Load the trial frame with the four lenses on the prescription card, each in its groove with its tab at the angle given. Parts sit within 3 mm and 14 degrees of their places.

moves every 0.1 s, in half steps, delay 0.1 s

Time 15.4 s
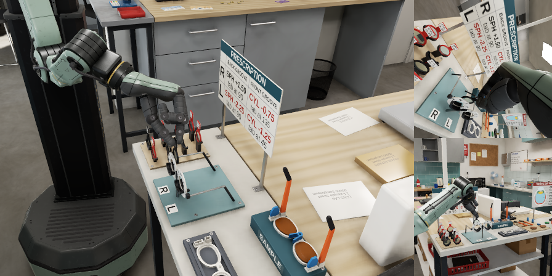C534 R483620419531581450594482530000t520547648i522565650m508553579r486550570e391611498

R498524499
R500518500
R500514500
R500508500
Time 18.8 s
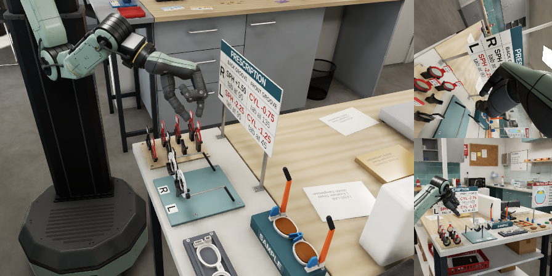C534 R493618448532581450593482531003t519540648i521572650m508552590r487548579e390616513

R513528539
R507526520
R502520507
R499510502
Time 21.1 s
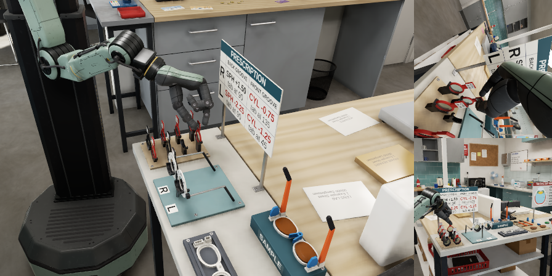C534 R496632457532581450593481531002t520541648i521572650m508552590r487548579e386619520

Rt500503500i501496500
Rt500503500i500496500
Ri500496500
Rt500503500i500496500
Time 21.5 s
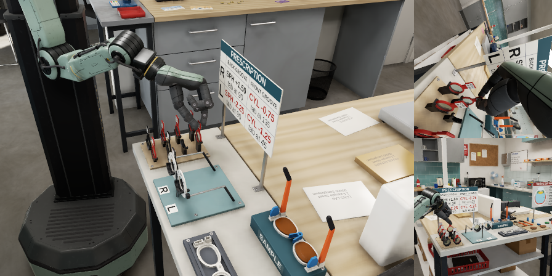C534 R496632457532581450593481531000t520545648i522566650m508552590r487548579e386619520

Rt500503500
Rt500502500i500497499m500500499
Rt500505498i501494497m500500496r500500497
Rt501505498r500500496
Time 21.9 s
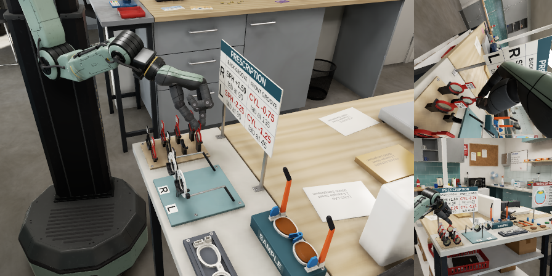C534 R496631457532581450593481531000t519545649i522564650m508552589r487548579e386619520

Rt501507498i501493498m500500496
Rm500500496r500500497
Rt501506499m500500496r500500497
Rm500500496r500500497
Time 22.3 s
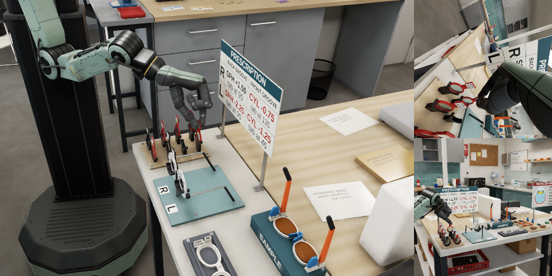C534 R496632457532581450593481531000t520546648i522564650m508552583r487549575e386619520

R500496500m500500496r500501497
R500488500
R498474499m500501498r500501498
R498460499
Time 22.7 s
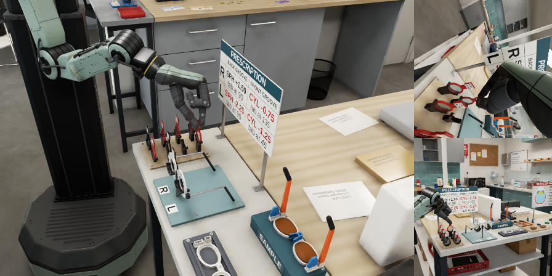C534 R496630457532581450593481531000t520546649i522564650m508553579r487550571e386618519

R499446494r500501498
R500432490
R498424479502500501500
R495418459
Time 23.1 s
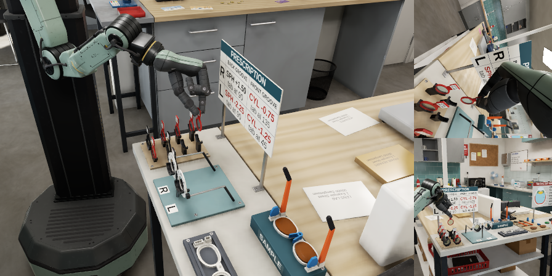C534 R496617456533580450593481531000t520546649i522564650m508553578r487551569e392616514

R493430435
R490456416
R488478402
R487490396
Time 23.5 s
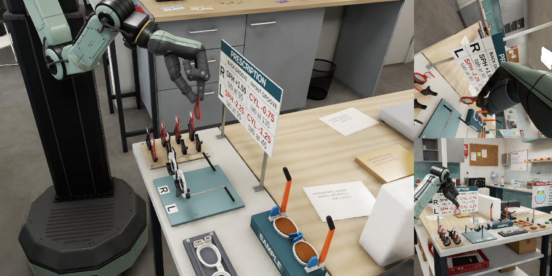C534 R494604441532581451593482531000t520546649i522564650m508553578r487551569e398610501

R486498398
R486502398
R487506403
R490510416
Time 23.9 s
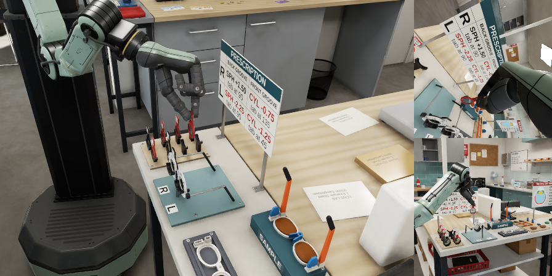C534 R492604421532581451593482531000t520546649i522564650m508553578r487551569e400605492

R491520434
R493528452
R496528472
R498524489
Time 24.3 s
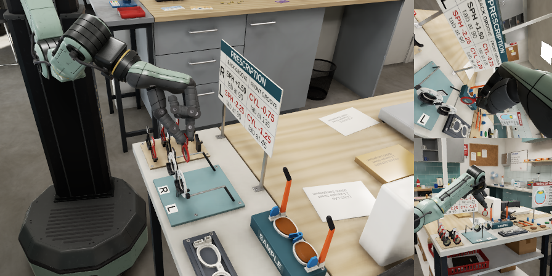C534 R490609404532581451593481531000t520546649i522564650m508553578r487551569e400601483

R500516497
hold
hold
hold
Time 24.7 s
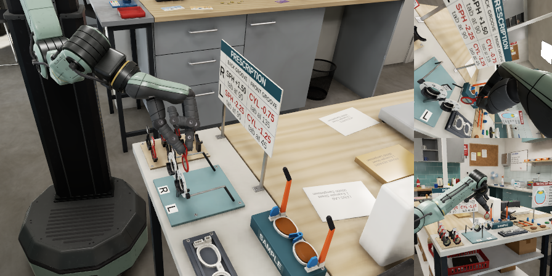C534 R490612403532581451593481531000t520546649i522564650m508553578r487551569e399601484

hold
R499508502
R499516502
R499526502500502500500
R499532502497504500500
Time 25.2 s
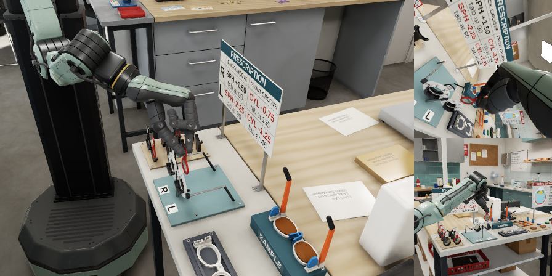C534 R490614404532581451593482531000t520546649i522564650m508553578r487551569e399602484

R499534502
R499532502
R500528500
R500522500
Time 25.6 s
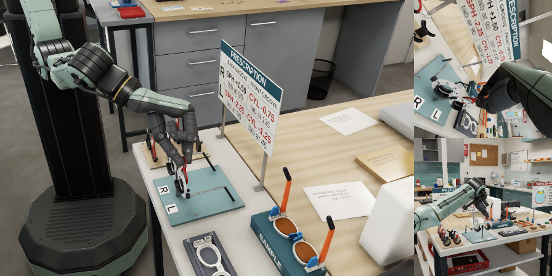C534 R489621404531581449594482529000t520546649i522564650m508553578r487551569e398604487

R500516500
R500514500
R500510500
R500506500
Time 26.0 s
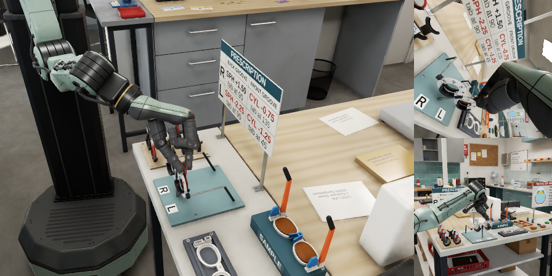C534 R489625404531580449594482529000t520546649i522564650m508553578r487551569e397604488

hold
hold
Rt501505499i501496499
Rt500502500i500499500
Rt500499500i500500499
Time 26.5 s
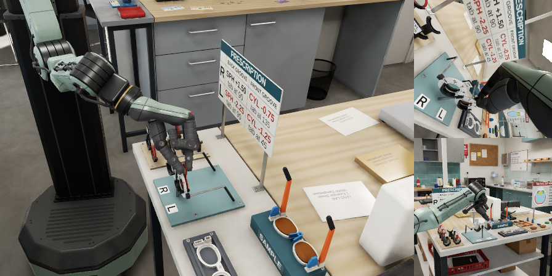C534 R489625404531580449594482529000t519546649i522564651m508553578r487551569e397604488

Ri500500499
Rt500498500
Ri500501500
Rt501496500i500503500
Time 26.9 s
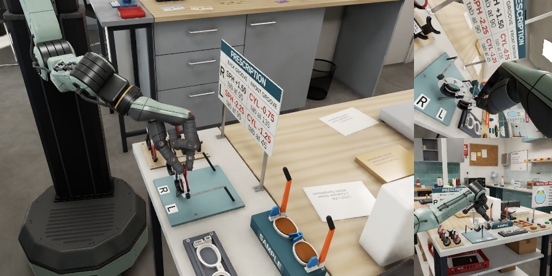C534 R489625404531580449594482529000t519545649i522565650m508553578r487551569e397604488

Rt501493500i499508500m500500502r500499503
Rt501492499i499507500m500499506r500499506
Ri499504500m500500505r500498507
Rt499500500m500502505r500499506
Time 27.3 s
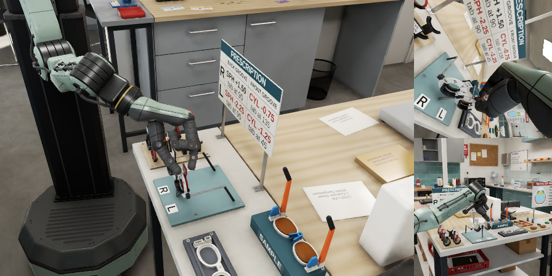C534 R489625404531580449594482529006t520538648i521572650m508553582r487549573e397604488

Rt500503500m500501504r500499504
Rr500500503
Rt500502500
Rm500499502
R500498500
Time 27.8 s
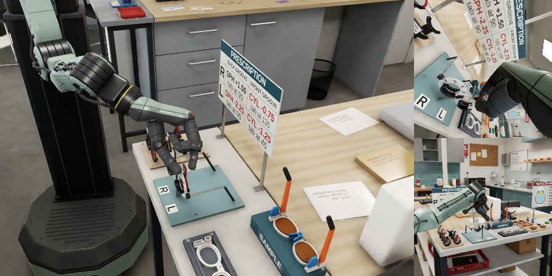C534 R489625404531580449594482529004t520540648i521572650m508553587r487548579e397604488

R499490502
R499478504m500499501
R497468520503500500500
R495466544506500502500
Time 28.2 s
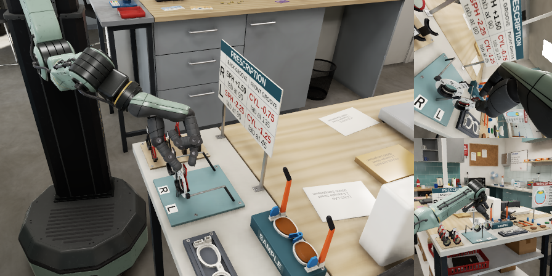C534 R489622405531580449594482529003t520540648i521572650m508552589r487548579e397604488

R492474568509500504500
R490484587511500506500
R489492599514500505500
R487498602518500506500
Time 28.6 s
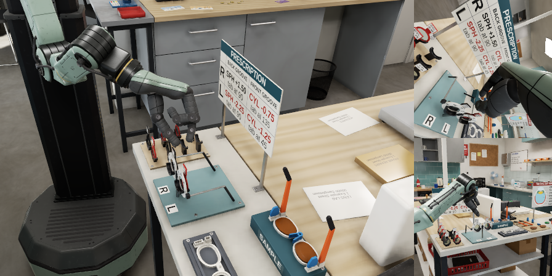C534 R487617421529585455594483528003t520540648i521572650m508552589r487548579e396608494

R487500602520500507500
R488500601518500509500
R490500602518498509500
R489504599518498506500
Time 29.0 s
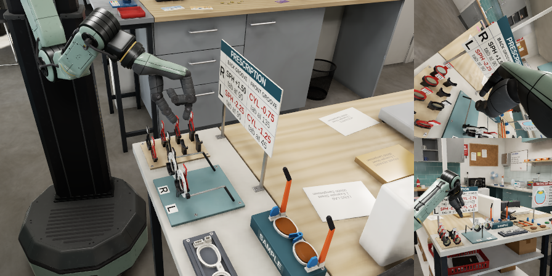C534 R484617447524592468595484526003t520540648i521572650m508552589r487548579e393614505

R489512589516500505500
R490522577514500505500
R494530555509498504500
R496536532508498503500
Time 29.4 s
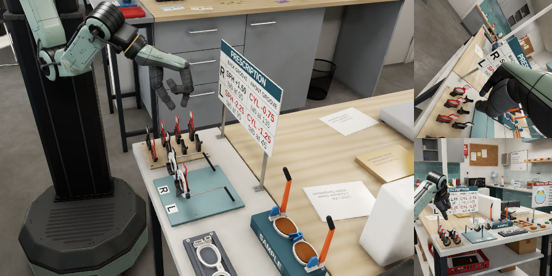C534 R482622464521595477596485525003t520540648i521572650m508552589r487548579e388617514

R498532516
R500522507504500501500
R500510500
hold
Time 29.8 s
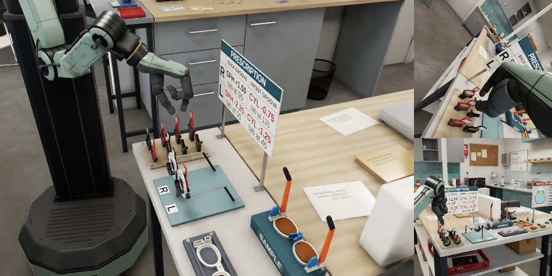C534 R482627466520596480596485524003t520540648i521572650m508552589r487548579e387618516

R500500500
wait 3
R500506500
R500512500
R500518500
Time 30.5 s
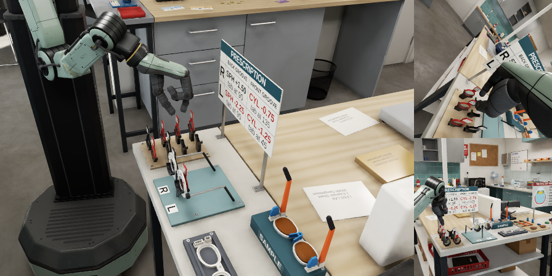C534 R482628466520596480596485524003t520540648i521572650m508552589r487548579e386618516

R498522499
R497520500
R499516502
R500510500
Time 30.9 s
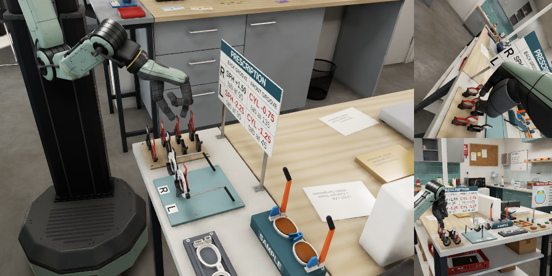C534 R481631466520596480596485524003t520540648i521572650m508552589r487548579e385618517

R500506500
R500504500
hold
hold
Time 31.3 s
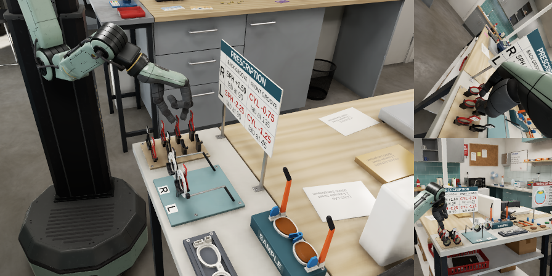C534 R481633466520596480596485524003t520540648i521572650m508552589r487548579e384619518

hold
Rt500502500i500497500
Rt500504500i501496500
Ri501496500
Rt500504500i501496500
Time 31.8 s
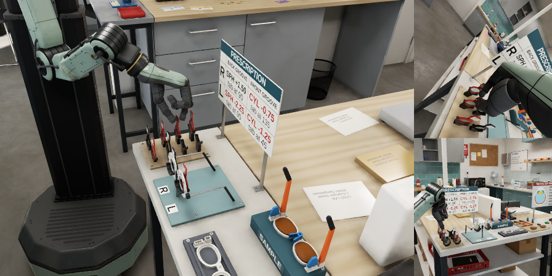C534 R481633466520596480596485524000t520542648i522569650m508552589r487548579e384619518

Rt500504500i500496500
Ri500496500
Rt500504500i500496500
Rt500501499i500498499
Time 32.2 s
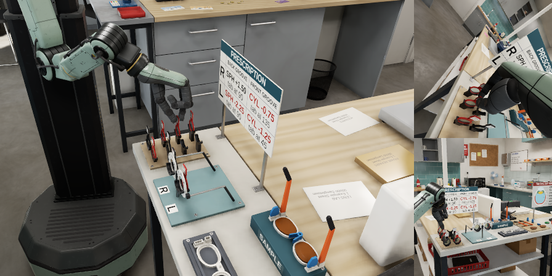C534 R481633466520596480596485524000t520546649i522565651m508552589r487548579e384619518

Rt500505498i501495498m500500498r500500498
Ri501494498m500500496r500500496
Rt501506498
Rm500500496r500500496
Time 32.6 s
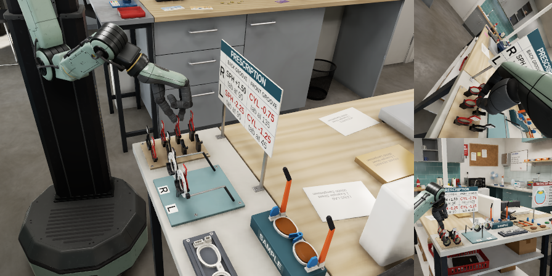C534 R481633466520596480596485524000t520546648i522564650m508552586r487549577e384619518

Rm500500496r500500497
Rm500500496r500500497
Rm500500496r500501497
R500494500
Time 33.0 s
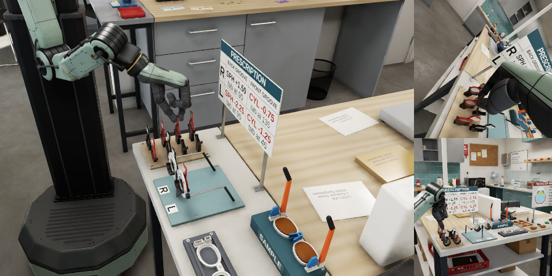C534 R481633466520596480596485524000t520547648i522564650m508552581r487549572e384619518

R500486500m500501497r500501498
R500476500497500500500
R499462502496500499500r500501498
R499446502492500497500
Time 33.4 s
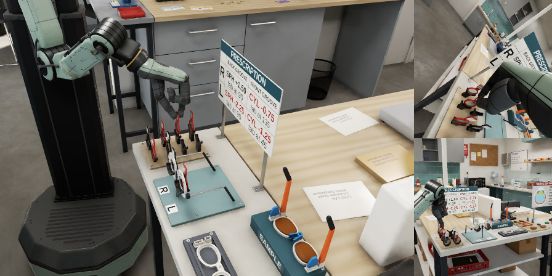C534 R481628466520595478596485525000t520547648i522564650m508553578r487550570e386618517

R496434502486500495500
R494422495480500493500
R493414485474500491500
R492422467469500487500
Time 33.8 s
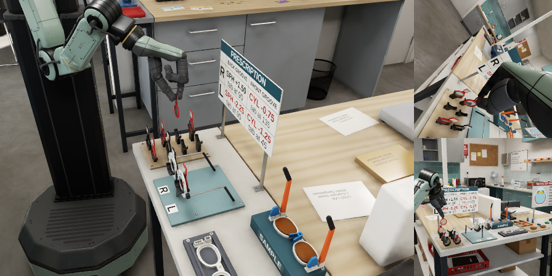C534 R480611464526590464595484527000t520547648i522564650m508553578r487551569e388617515

R492444447468500486500
R491470431467500488500
R490494423465500487500
R491508418465500487500
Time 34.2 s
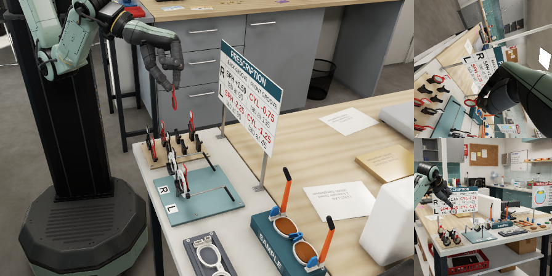C534 R479602452533577446593482531000t520547648i522564650m508553578r487551569e387617514

R491514414465500487500
R492522417469500487500
R493534425474500488500
R494540441479500492500
